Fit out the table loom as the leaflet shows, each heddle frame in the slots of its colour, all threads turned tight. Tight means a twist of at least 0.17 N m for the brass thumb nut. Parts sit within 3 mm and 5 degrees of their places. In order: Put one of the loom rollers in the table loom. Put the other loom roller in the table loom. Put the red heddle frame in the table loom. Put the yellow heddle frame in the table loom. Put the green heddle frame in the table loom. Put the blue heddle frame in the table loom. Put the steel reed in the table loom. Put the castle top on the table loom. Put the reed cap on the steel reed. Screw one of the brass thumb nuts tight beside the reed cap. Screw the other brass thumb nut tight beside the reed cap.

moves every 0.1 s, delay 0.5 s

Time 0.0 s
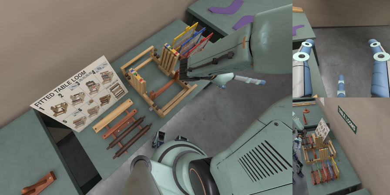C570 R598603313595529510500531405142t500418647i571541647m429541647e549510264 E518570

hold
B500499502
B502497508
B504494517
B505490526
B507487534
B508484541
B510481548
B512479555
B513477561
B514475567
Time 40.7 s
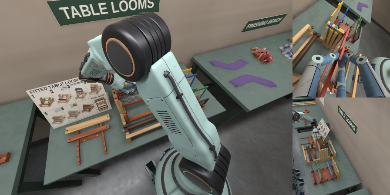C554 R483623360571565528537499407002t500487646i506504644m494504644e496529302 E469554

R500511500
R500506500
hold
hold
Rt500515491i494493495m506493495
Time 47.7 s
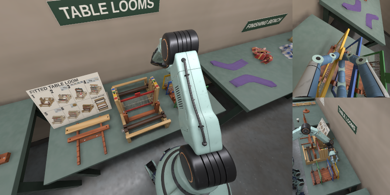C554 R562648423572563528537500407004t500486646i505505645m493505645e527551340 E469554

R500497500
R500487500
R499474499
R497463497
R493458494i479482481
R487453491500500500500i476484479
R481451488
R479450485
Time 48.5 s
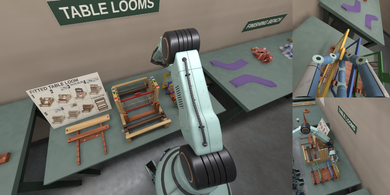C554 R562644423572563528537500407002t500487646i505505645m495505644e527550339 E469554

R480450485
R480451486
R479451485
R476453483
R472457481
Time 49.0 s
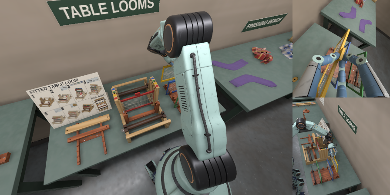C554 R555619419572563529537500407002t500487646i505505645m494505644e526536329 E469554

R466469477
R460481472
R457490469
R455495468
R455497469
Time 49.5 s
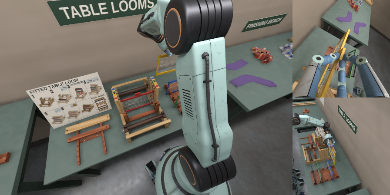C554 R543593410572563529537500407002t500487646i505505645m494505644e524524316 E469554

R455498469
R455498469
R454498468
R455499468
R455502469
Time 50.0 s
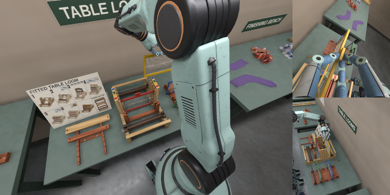C554 R518585392572563529537500407002t500487646i505505645m495505644e518519304 E469554

R458509472
R463515475
R472517481
R482514487
R491509493
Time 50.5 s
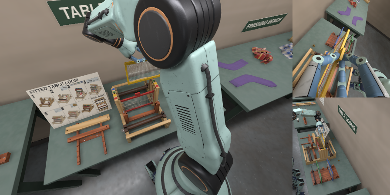C554 R496584377572563529537500407002t500487646i505505645m495505644e511519300 E469554

hold
hold
hold
R499502501500499500500
R498504502501498499500
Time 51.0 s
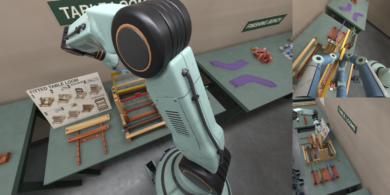C554 R481591366572563529537500407002t500487646i505505645m494505644e502523299 E469554

R499506501
R500507500
R500507500
R500507500
hold
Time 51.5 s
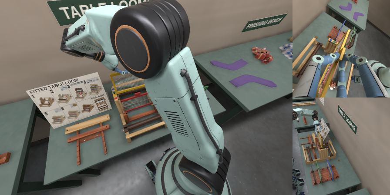C554 R480591366572563530538500407002t500487646i505505645m495505644e501523299 E469554

hold
hold
R500505500
R500511500
R500517500
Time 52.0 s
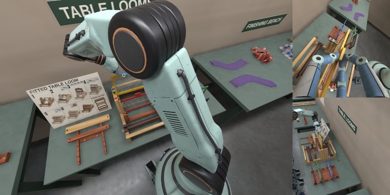C554 R480595366572562530539500408002t500487646i505505645m494505644e500524299 E469554

R500521499501500500500
R500528499
R500534500
R500538501
R500539500
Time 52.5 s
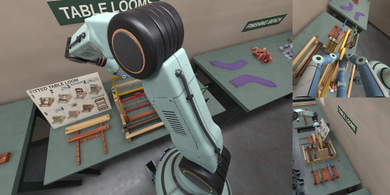C554 R480598366572562531539501408002t500487646i505505645m495505644e500525300 E469554

R500538500
R500538500
R500537500
R500535500
R500528500
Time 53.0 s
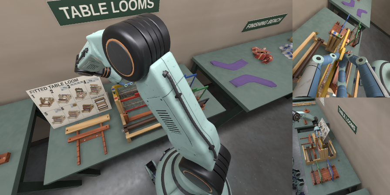C554 R480616366572562531539501408002t500487646i505505645m495505644e495530303 E469554

R500522500
R500516500
R500511500
R500506500
hold
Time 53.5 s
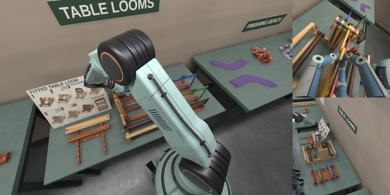C554 R480636366572562531539501408002t500487646i505505645m495505644e489539308 E469554

hold
Rt500512494i487491491m512492492
Rt500499500i499500500m501500500
Rt500498500i502501500m498501500
Rt500496500i503502500m497502500
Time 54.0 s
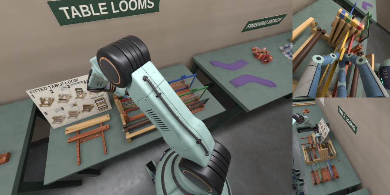C554 R480642366572562531539501408002t500487646i505505645m495505644e486543310 E469554

Ri503501499m496502499
Rm496502500
Rt500501500
Rm495502502
Rm494502502
hold
Rm493503503
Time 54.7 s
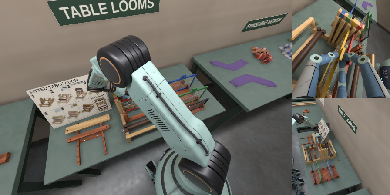C554 R480642366572562531539501408009t500483646i509508645m494507643e486543310 E469554

Rm492503503
hold
R500494499m491503503
R500482499m491504503
R508473500500500500500t500499499m493503502
R523469501t500498500i504502501m498501501
R537473502t500497501i506502502m499501501
R547482502499500501500i506502502
R552490503t500498500i505501501m499500500
R553495503499501501500t500498500
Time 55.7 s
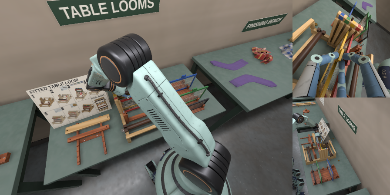C554 R480639366572562531539501408013t500484646i509508645m487509645e488541309 E469554

R553498503i502501500m499500500
R554502502
R553505502500500501500t500499500i502501500m498501500
R552507503
R553509503499501501500t500498500
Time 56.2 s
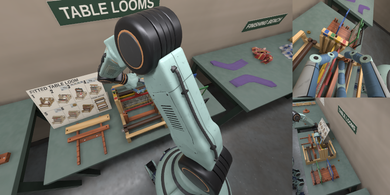C554 R501627367571564530539501408021t500481647i515510646m484510647e502527306 E469554

R552511502t500499500
R552511503t500499500i501500500
R552511503500500501500m499500500
R551511502t500499500i501501500
R547511502
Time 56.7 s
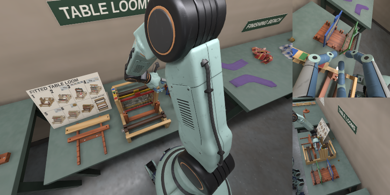C554 R530629369570565529538501408025t500479646i518511646m482511646e516520305 E469554

R540509502500500500500
R529506502
R517504501500500500500
R507502500
hold
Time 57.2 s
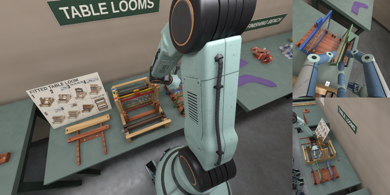C554 R558635370569567528537500407028t500478646i519511646m481511646e527519309 E469554

hold
R506505502
R512511505
R516516507
R517517507
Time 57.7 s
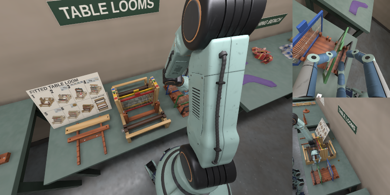C554 R572638371569567527537500407029t500478646i520512646m481511646e532520312 E469554

R515514506
R511510504
R506505502
hold
R500500500
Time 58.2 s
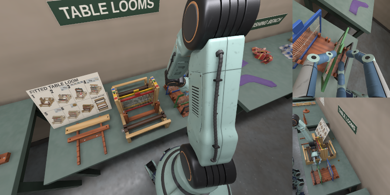C554 R576642372569567527537500407029t500477646i520512646m481511646e534523316 E469554

Rt500505500i496497500m504498500
hold
Rm504498500
Rt500505500i496498500m504498500
Ri496498500m504498500
Rt500504500i496498500m504498500
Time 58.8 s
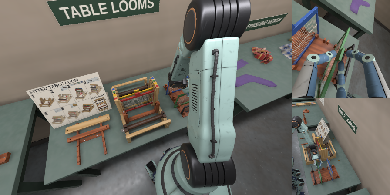C554 R581647374569567527537500407029t500477646i520512646m481511646e536526321 E469554

Rt500505500i496497500m504498500
Rt500499500i496497500m504497500
Rt500499500i500499500m505497500
Ri501500499m505496499
Rm505496499
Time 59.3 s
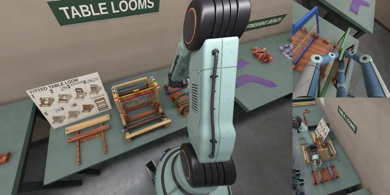C554 R581647374569567527537500407016t500485646i514508647m486508647e536526321 E469554

Rm505496499
Rt500506498i495497498m506496497
Rt500515492i483490490m516490488
Rt500523486i474485481m525485478
Rt500525485i475485480m525483476
Rt500523486m524483478
hold
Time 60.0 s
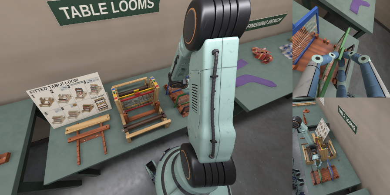C554 R581647374569567527537500407010t500484647i513507646m493505647e536526321 E469554

hold
R500487500
R499474500
R495465499m524483478
R490462499
R481459500
R472458500
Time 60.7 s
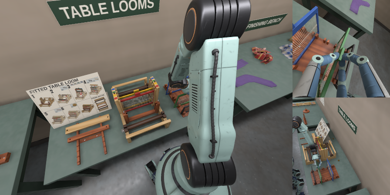C554 R581647374569567528537500407002t500487646i507505644m497505645e536526321 E469554

R467457499
R467458499
R468459500499500500500
R467459500
R464462499
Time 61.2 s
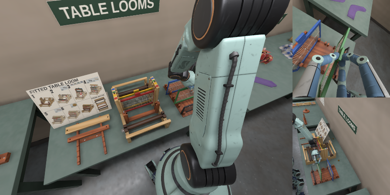C554 R577629374569567528537500407002t500487646i507505644m497505645e535516306 E469554

R461465499
R458468500
R456473500
R452478500
R451483500
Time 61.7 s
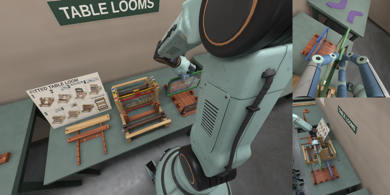C554 R559606374569567528537500407002t500487646i507505644m497505645e533509290 E469554

R449487500
R448491500
R448495500
R447498499
R447500499
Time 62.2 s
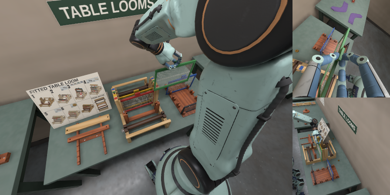C554 R536589373569567527537500407002t500487646i507505644m497505645e529509287 E469554

R448503500
R450507500
R453511500
R463513500
R474513499
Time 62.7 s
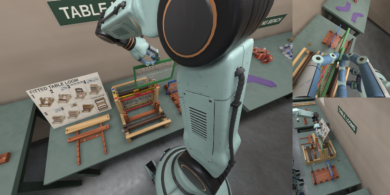C554 R507585373569567527537500407002t500487646i507505644m497505645e518514294 E469554

R487508499
hold
hold
hold
hold
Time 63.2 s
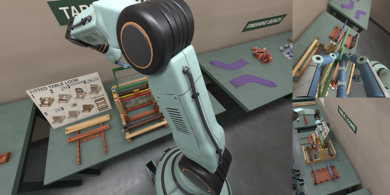C554 R482589372569567527537500407002t500487646i507505644m497505645e503524301 E469554

R500502499502501501500
R500504499504501501500
R500505499
R500506499501500500500
R500507500
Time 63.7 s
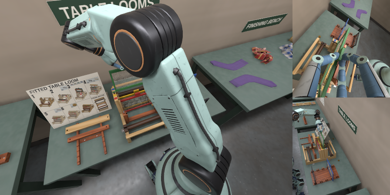C554 R478591372569567527537500407002t500487646i507505644m497505645e500526302 E469554

R500506500
R500504500
hold
hold
hold
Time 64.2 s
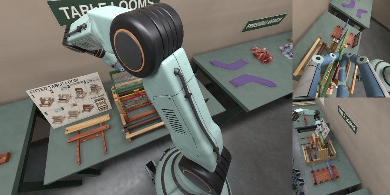C554 R478593372569567529536504407002t500487646i507505644m497505645e500526302 E469554

R500504500501500500500
R500510499
R500517499
R500522500
R500529500
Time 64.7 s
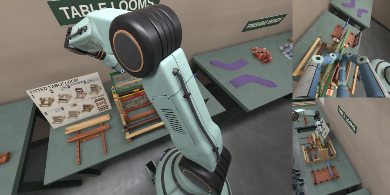C554 R478595372569567529536504407002t500487646i507505644m497505645e500526302 E469554

R500535500
R500538500
R500538501
R500538500
R500537500
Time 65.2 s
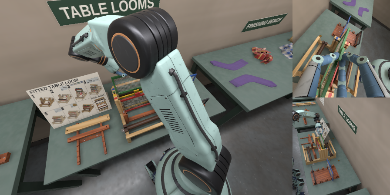C554 R478603372569566530536505407002t500487646i507505644m497505645e498528303 E469554

R500536500
R500536500
R500529500
R500521500
R500515500
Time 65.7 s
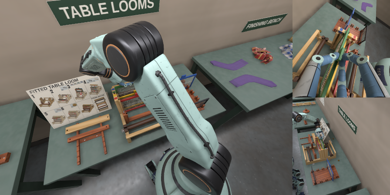C554 R478626372569566530536504407002t500487646i507505644m497505645e492536309 E469554

R500511500
R500506500
hold
hold
Rt500512494i487492492m513491490
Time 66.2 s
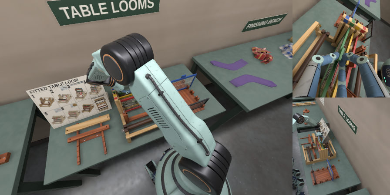C554 R478640372569566530536504407002t500487646i507505644m497505645e488542312 E469554

Rt500501500i499500500m501500500
Rt500498500i502501500m498501500
Rt500496500i503502500m497502500
Rt500496499i503501499m497501499
hold
Rt500500499
Rt500502500
hold
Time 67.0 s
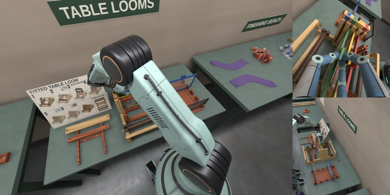C554 R478642372569566530536505407006t500485647i508506645m495506646e487544312 E469554

Rm498501501
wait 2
R500488500
R502476501m498501501
R513470505m499500500
R526471510t500499500i502501501m495502500
R537477514500500499500t500498501i503502502m494502501
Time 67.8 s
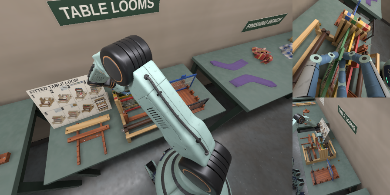C554 R478642372569566530536504407010t500483646i511507644m493507645e487544312 E469554

R545482517t500497501i505503502m493502501
R547486517499500499500m495501501
R548487518t500498500i504502501m496501501
R548491518
R549496519500499499500t500498500i502501501m498501500
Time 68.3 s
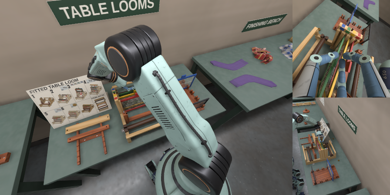C554 R484630374568567530536505407012t500483646i511507644m491508645e494536310 E469554

R548502518
R548507518499500499500i502501500m498501500
R548512518499500498500
R546515518t500499500
R545518518
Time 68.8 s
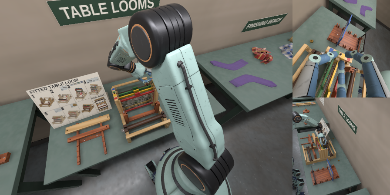C554 R509623384569566529536503407023t500480647i517510646m483510647e508527311 E469554

R544519517t500499500m499500500
R541519515500500499500
R538518514
R528514511
R519510507500499500500
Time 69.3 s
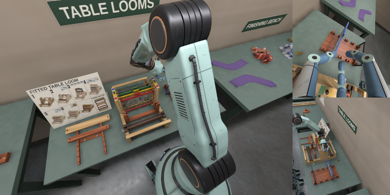C554 R535627394570565529537501407027t500478647i519511646m481511647e517528317 E469554

R510505503
R503501501
hold
hold
R506506503
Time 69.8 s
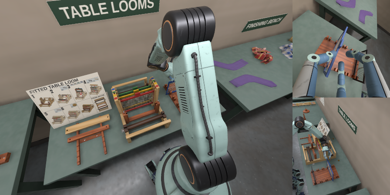C554 R556637402571565528537500407029t500478647i519511646m480511647e525533326 E469554

R512512506
R517515508
R518516508
R516515506
R512511504
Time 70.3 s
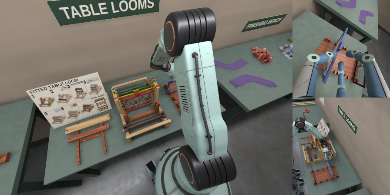C554 R559638403571565529537500407029t500477647i519511646m480511647e526533327 E469554

R506505503
hold
R500500500
Rt500505500i496498500m505497500
hold
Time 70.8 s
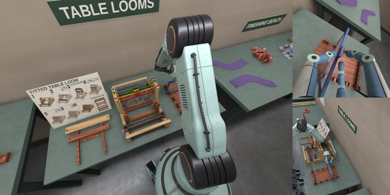C554 R567646406571565528537500407029t500477647i519511646m480511647e529539332 E469554

Rt500505500i496498500
Rt500505500i496497500m505497500
Rt500505500i496498500m505497500
Rt500505500i496497500m505497500
Rt500501500i496498500m501499500
Ri498499500
